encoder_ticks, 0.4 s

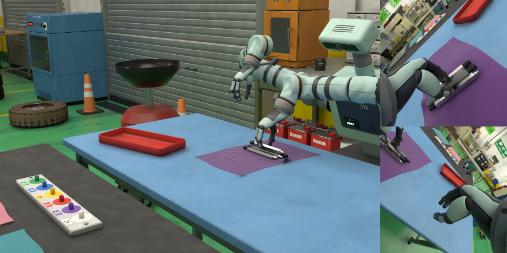R joints 84 100 -22 130 128 -109 93, 472 -273 122, 0 0 -100, 100 0 0, 22, tips 13 22 104, 18 56 106, 4 57 105. L joints 125 47 -83 101 98 -90 117, 603 -3 29, 0 -11 -99, -100 -3 0, 20, tips 13 -19 104, 18 -51 105, 3 -52 105. Torso joints 80. Base. Camera 1624 1143 495, -53 -81 -25, -83 55 -3
3004,3185,1797,3532,3504,804,3110,22,13,22,104,18,56,106,4,57,105,3471,2585,1100,3201,3159,1021,3378,20,13,-19,104,18,-51,105,3,-52,105,80,0,0,2048

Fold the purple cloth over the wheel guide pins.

3006,3184,1795,3534,3505,802,3113,22,13,21,105,18,57,106,3,56,105,3471,2586,1100,3202,3159,1021,3377,22,13,-22,104,18,-56,105,3,-57,105,80,0,0,2048
